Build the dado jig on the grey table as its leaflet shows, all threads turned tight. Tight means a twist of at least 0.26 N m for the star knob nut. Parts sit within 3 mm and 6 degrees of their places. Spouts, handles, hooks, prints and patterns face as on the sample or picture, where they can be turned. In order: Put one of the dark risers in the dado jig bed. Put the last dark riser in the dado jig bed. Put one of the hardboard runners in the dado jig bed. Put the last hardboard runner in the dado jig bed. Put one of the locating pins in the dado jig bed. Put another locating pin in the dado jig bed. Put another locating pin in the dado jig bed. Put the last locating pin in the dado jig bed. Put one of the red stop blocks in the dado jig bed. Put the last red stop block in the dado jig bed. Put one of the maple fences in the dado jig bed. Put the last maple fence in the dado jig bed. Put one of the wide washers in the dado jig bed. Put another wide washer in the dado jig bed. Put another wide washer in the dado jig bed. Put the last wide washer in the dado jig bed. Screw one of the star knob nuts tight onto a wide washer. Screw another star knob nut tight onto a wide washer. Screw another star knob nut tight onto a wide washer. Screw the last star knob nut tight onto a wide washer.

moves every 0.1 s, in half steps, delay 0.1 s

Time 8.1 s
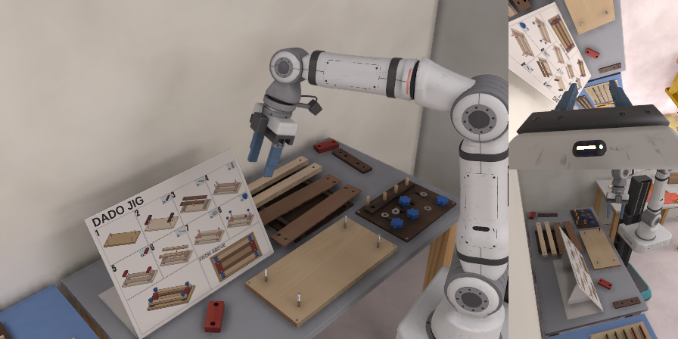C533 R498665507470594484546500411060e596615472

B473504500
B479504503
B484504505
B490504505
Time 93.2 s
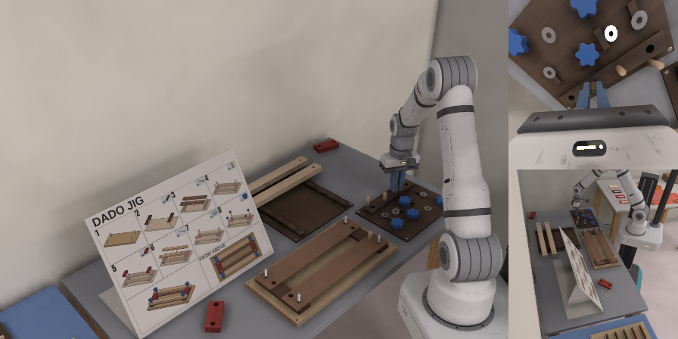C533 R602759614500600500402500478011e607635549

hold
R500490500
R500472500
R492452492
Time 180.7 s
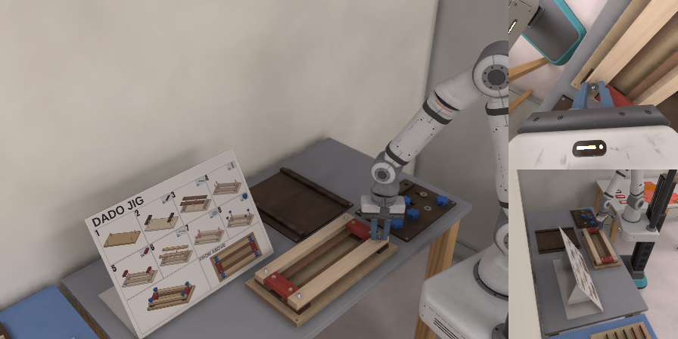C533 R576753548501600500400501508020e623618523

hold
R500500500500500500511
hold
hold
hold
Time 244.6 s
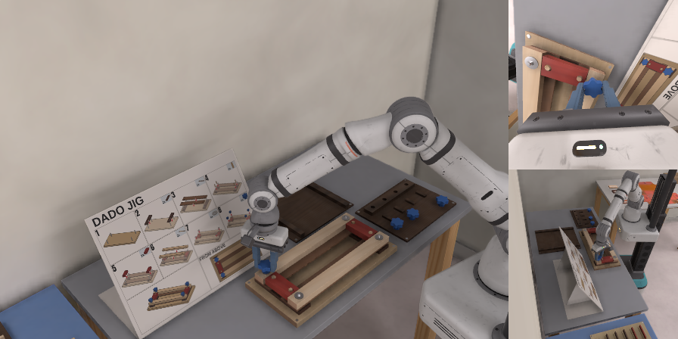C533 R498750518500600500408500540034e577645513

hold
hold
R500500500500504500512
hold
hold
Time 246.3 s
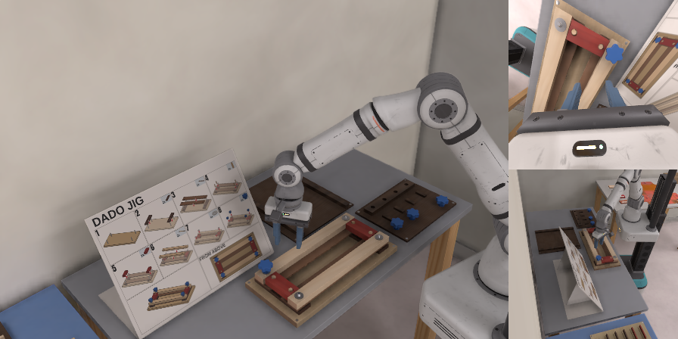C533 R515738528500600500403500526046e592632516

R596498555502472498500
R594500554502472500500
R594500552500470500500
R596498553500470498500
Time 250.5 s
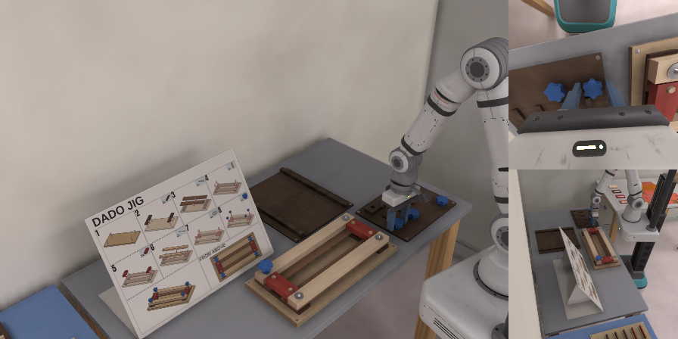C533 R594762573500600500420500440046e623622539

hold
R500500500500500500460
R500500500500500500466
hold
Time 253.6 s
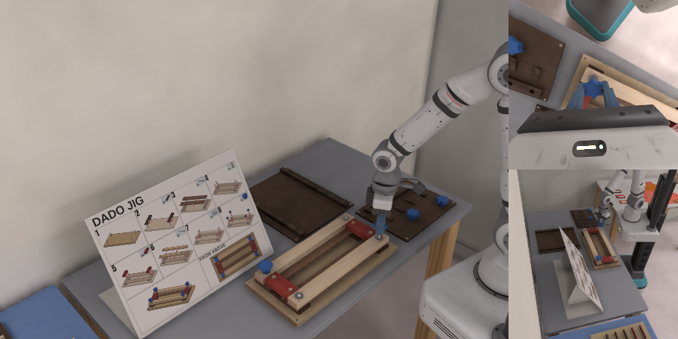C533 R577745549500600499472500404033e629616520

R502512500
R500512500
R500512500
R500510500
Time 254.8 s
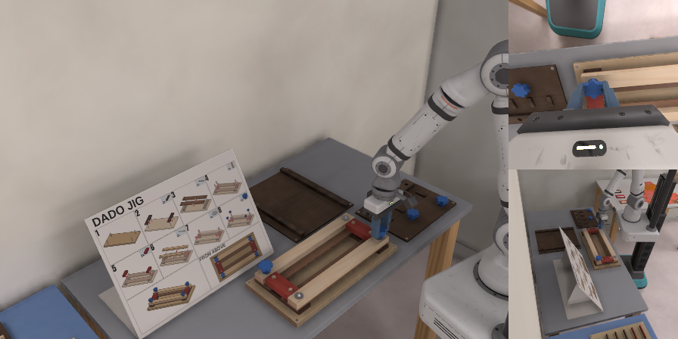C533 R577749549500600500419500442033e626617522

R500498498500614498500
R500500498500614498500
R500500498500616498500
R500500498500616498500
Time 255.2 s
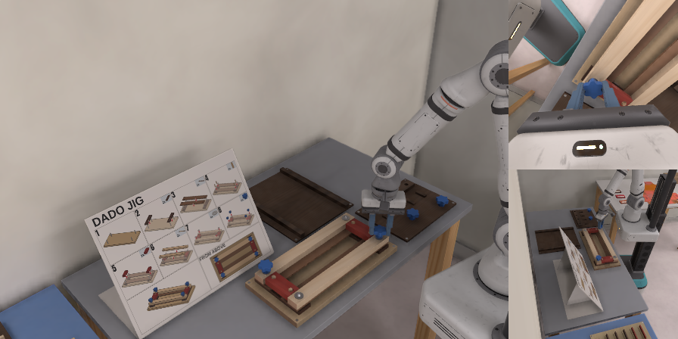C533 R577749549500600500402500521033e626617522

R500500498500614500500
R500500498500614500500
R500500498498614500500
R500500498498614500500
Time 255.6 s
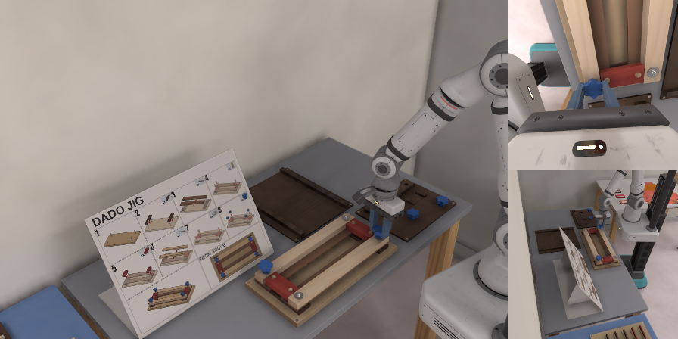C533 R576749549500600500450500587033e626617522

R500500498500606500500
R500500498498592500500
R500500498498556500500
R500500498500522500500
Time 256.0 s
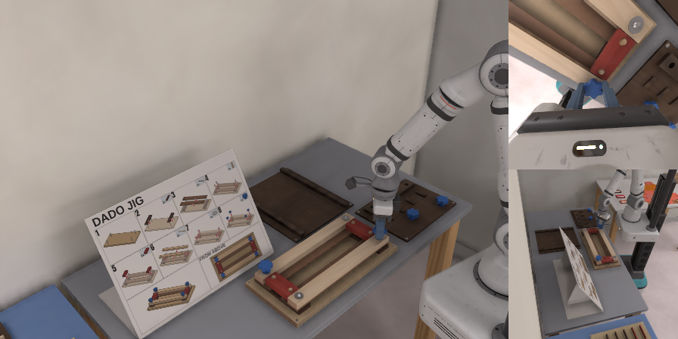C533 R576749550500600500524500597033e626617522

hold
hold
R502500498498498500511
R502500496498490500500
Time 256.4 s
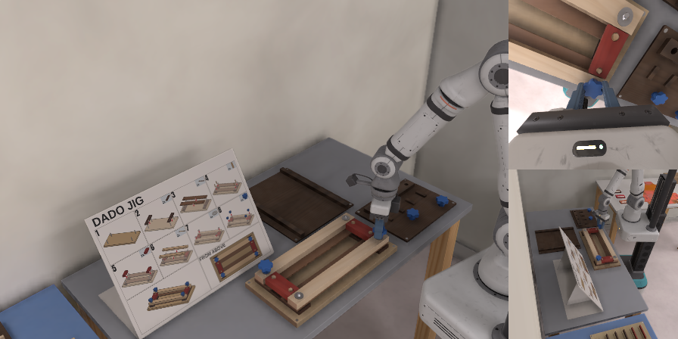C533 R576749550501600500533499594033e626617522

R502500496500462500500
R502500496498430500500
R500498500498404500500
R500498502500392500500
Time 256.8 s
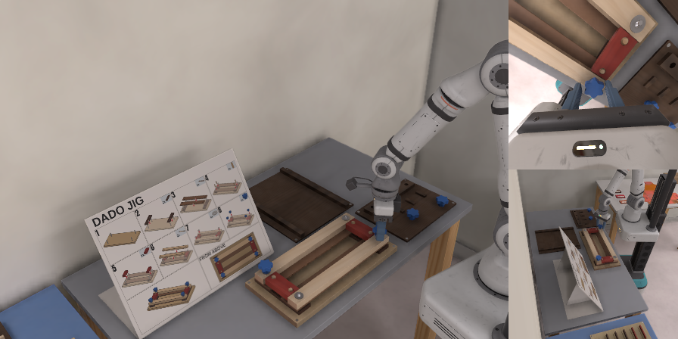C533 R577749549500600500507500600044e626617522

R500500500500388500500
R500500500500386500500
R500500500500386500500
R500500500500386500500
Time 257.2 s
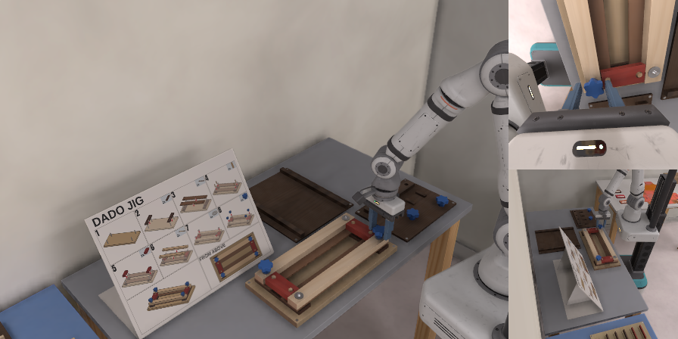C533 R577749549501600500433500574044e626617522

R500500500498386500500
R500500500498386500500
R500500500500386500500
R502498500500386500500
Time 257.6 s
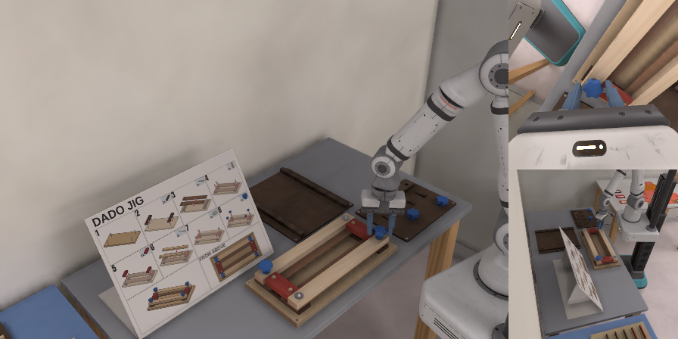C533 R577749549500600499400500500044e626617522

R500498500500386500500
R500500502500386500500
R500500500500386500500
R500500500500386500500
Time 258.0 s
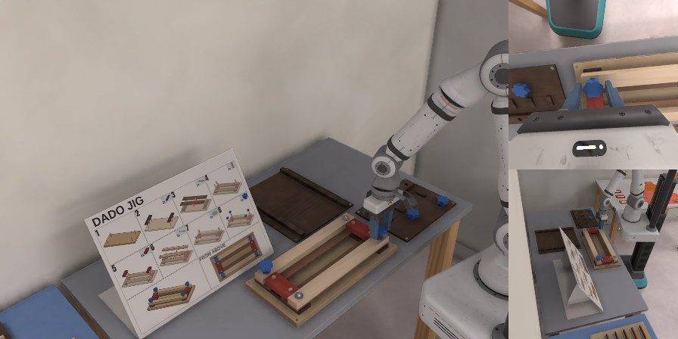C533 R577749549501600500433500426044e626617522

R500500500500386500500
R500500500500386500500
R500500500500386500500
R500500500500384500500
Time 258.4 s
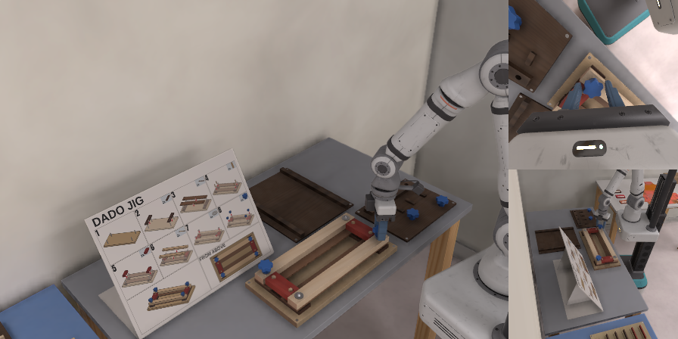C533 R577749549501600500509500400044e626617522

R500500500500384500500
R500498500500386500500
R500498500500386500500
R500500500500388500500
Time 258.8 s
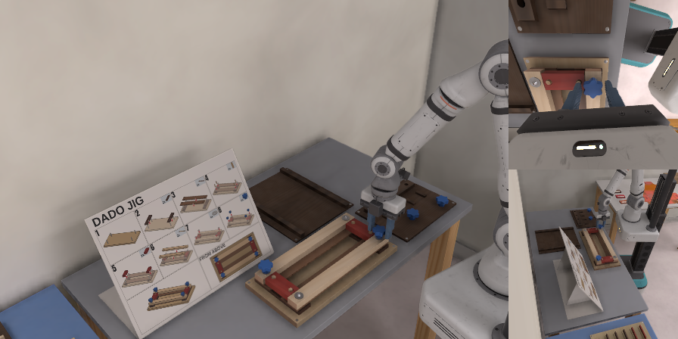C533 R577749549501600500580499441044e626617522

R500500500500398500500
R500500500500414500500
R500500498500448500500
hold
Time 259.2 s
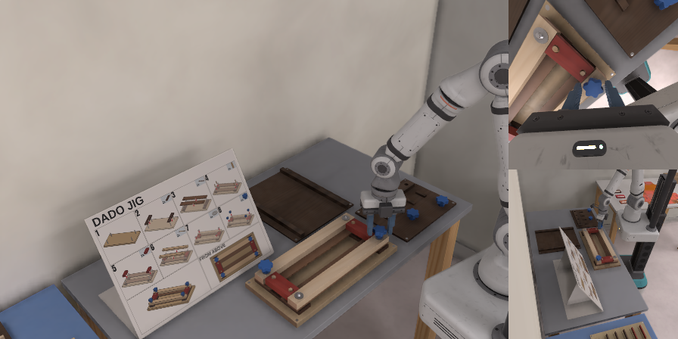C533 R577749549501600500599499510044e626617522

R500500500
R500500502500500500500
hold
hold
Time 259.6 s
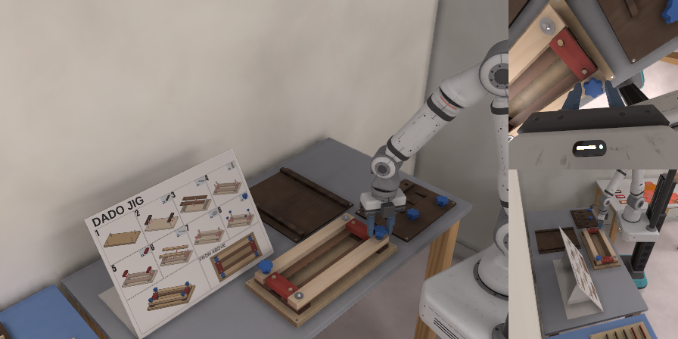C533 R577749549501600500598499519044e626617522

R500498500500502500487
R500498500500508500500
R500500500500536500500
R502500500500568500500
R500500500500594500500
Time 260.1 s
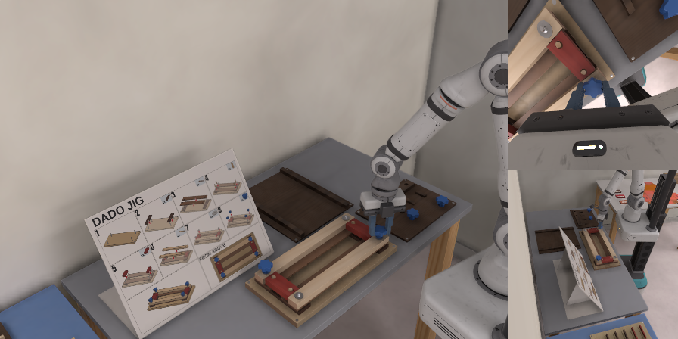C533 R577749549501600500600499508034e626617522

R500500500500608500500
R500500500500612500500
R500500500500614500500
R500500500500614500500
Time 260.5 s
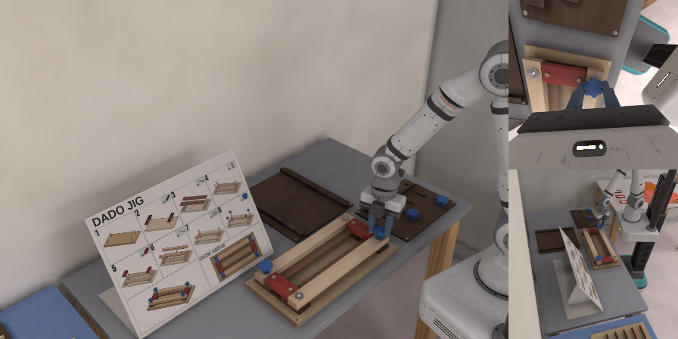C533 R577749549501600500585499447034e626617522

R500500500500614500500
R502500500500614500500
R502500500500614500500
R502500500500614498500
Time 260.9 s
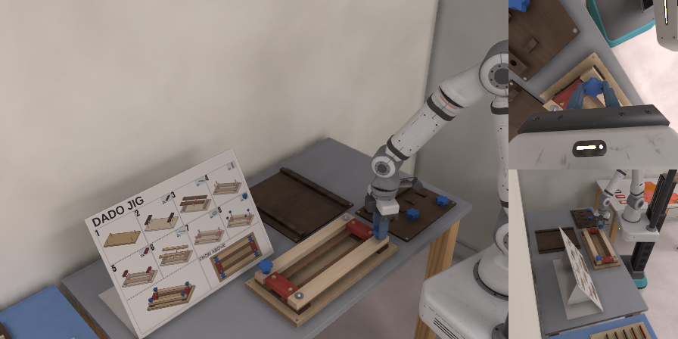C533 R576749550500600500507500400034e626617522

R502500500500614498500
R502500498500614500500
R502500498502616500500
R502500498500616498500
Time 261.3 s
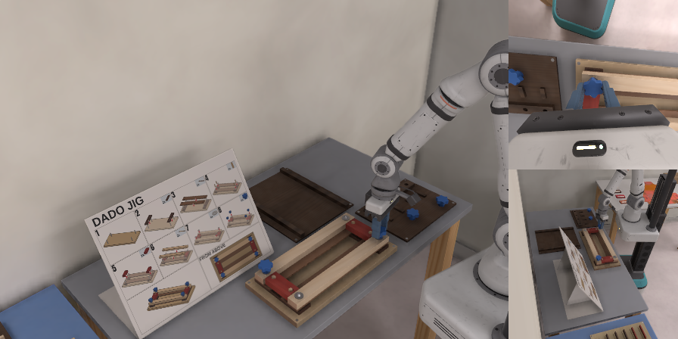C533 R577749550500600500431500427034e626617522

R502500498500614500500
R502500498500614500500
R502500498500614500500
R500500498500614500500
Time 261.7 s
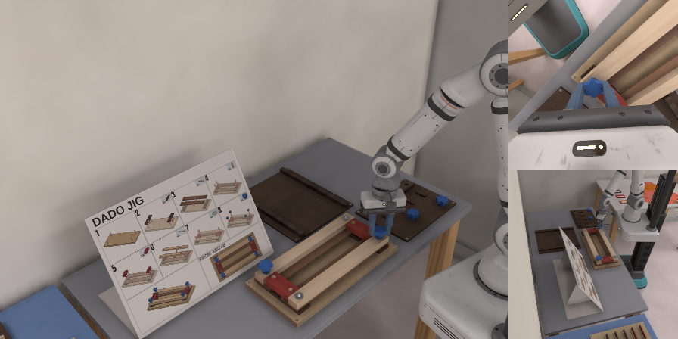C533 R577749550500600500400500503034e626617522

R500500498498614500500
R500500498500614500500
R500500498500614500500
R500500498500614500500
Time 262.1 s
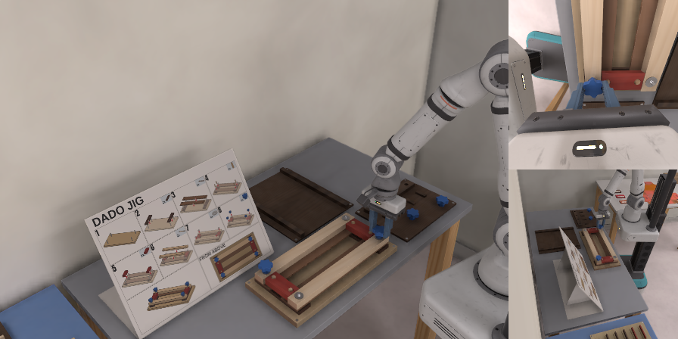C533 R577749550500600500427500569034e626617522

R500500498500612500500
R500502498500602500500
R500502498500586500500
R500500498500552500500
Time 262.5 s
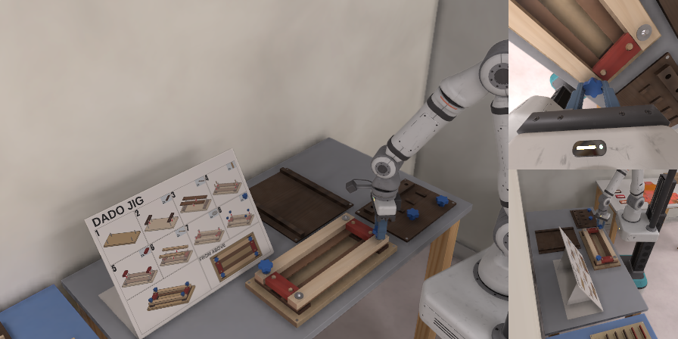C533 R577750550501600500509500600034e626617522

hold
hold
hold
R500500498500496500510
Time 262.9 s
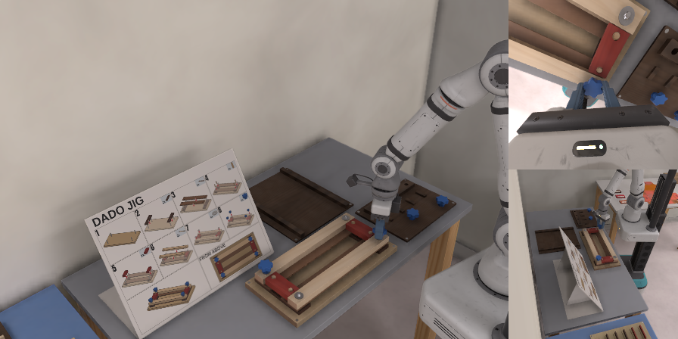C533 R577750550501600500532500595034e626617522

R500500498500490500500
R500500498500462500500
R500500500500430500500
R500500502498404500500
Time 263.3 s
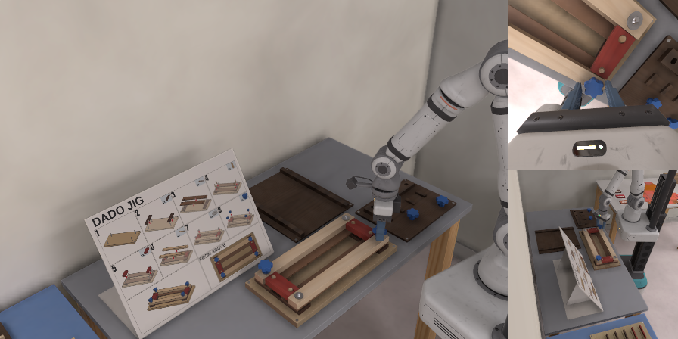C533 R577750549501600500514500599044e626617522

R500500500498392500500
R500500500500388500500
R500500500500386500500
R500500500500386500500
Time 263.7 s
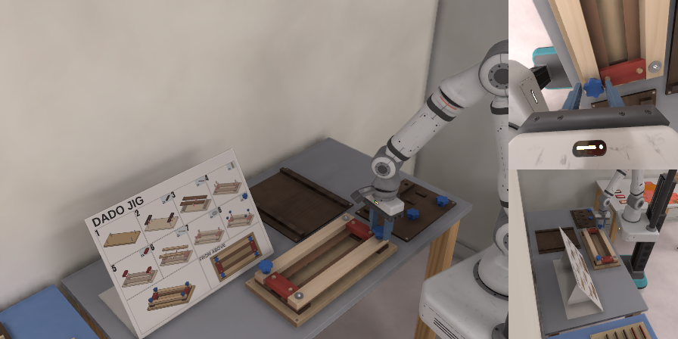C533 R577750549501600500440500580044e626617522

R500500500500386500500
R500500500500386500500
R500498500498386500500
R500500500498386500500
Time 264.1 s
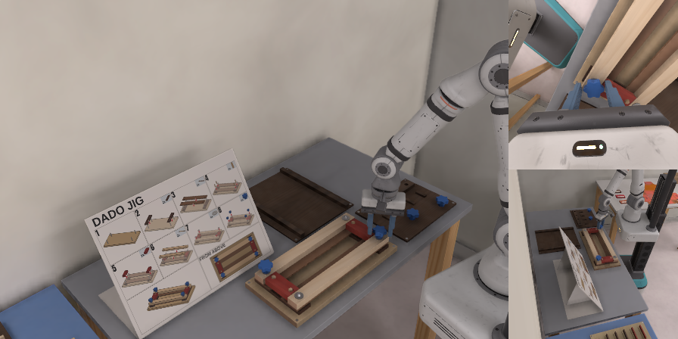C533 R577750549501600500400501509044e626617522

R500500500500386500500
R500500500500386500500
R500498500500386500500
R500500500500386500500
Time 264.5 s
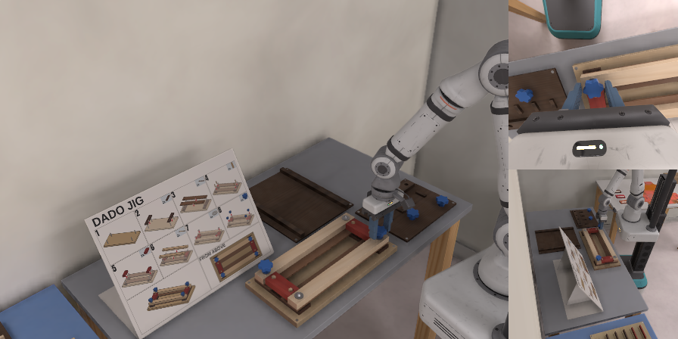C533 R577750549501600500426500432044e626617522

R500500500500386500500
R500500500500386500500
R500500500500386500500
R500500500500384500500
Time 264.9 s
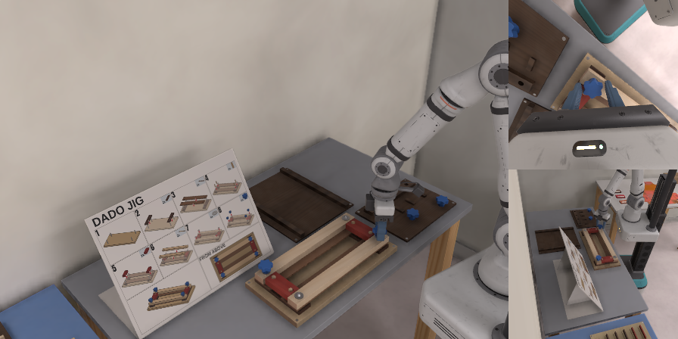C533 R577750549501600500501500400044e626617522

R500500500500384500500
R500500500500386500500
R500498500500386500500
R500498500500386500500
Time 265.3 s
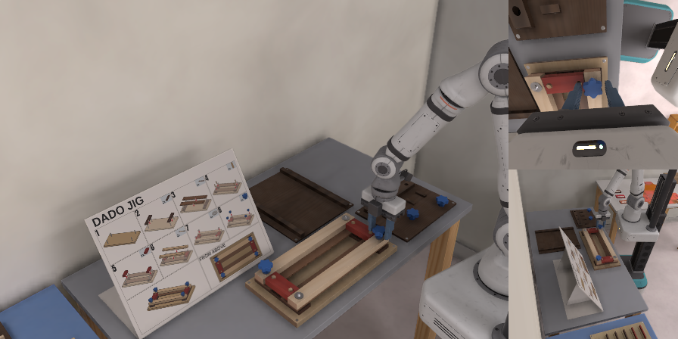C533 R577750549501600500575500434044e626617522

R500500500500388500500
R500500500500398500500
R500500500500414500500
R500500500500448500500
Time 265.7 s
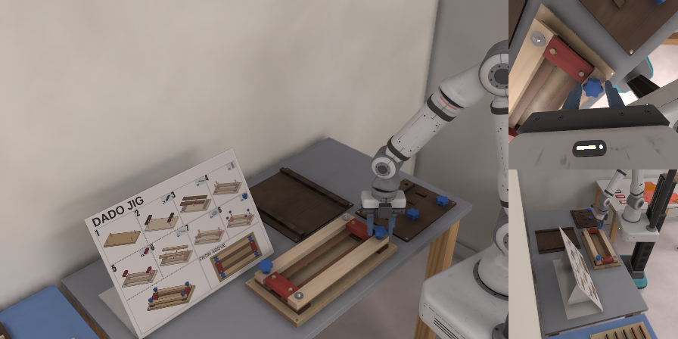C533 R577750549501600500600499505044e626617522

R500500500
hold
R500500500500500500500
hold
R500500500500500500487
R500498500500502500500
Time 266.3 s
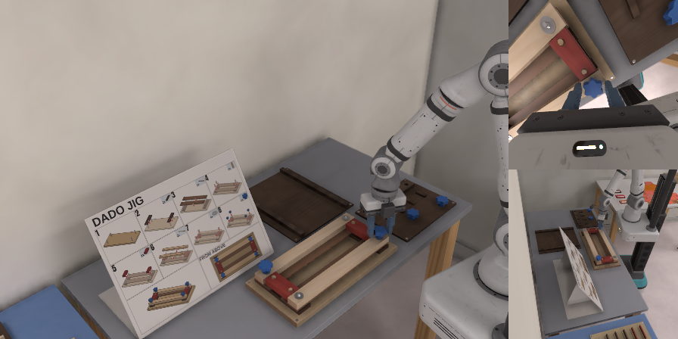C533 R577750549501600500598499521044e625617522

R500498500500510500500
R500500500500538500500
R500500500500568500500
R500500500500594500500
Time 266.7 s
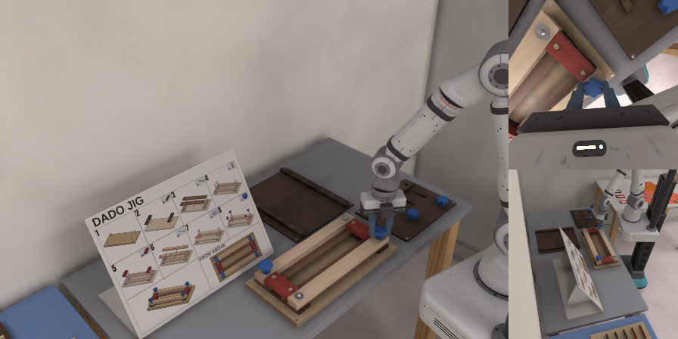C533 R577750549501600500600499509034e625617522

R500500502500608500500
R500500502500614500500
R500500502500614500500
R500500500500614500500
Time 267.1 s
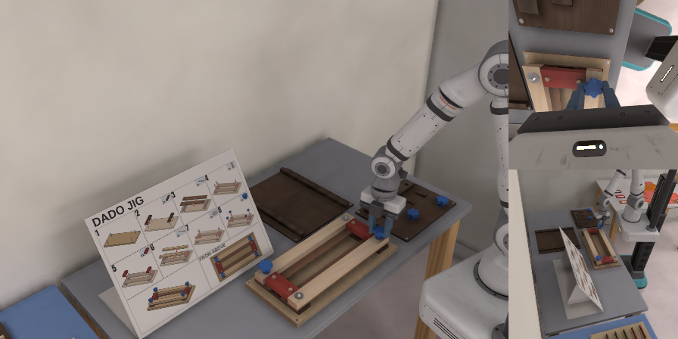C533 R576750549501600500572499431034e625617522

R502500500500614500500
R502500500500614500500
R502500500500614500500
R502500500500614500500
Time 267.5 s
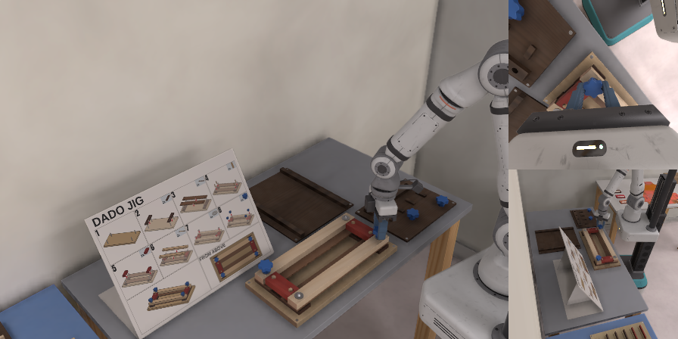C533 R576750550500600500508500400034e625617522

R502500500500614500500
R502500500500614498500
R502500500500614498500
R502500498500614500500
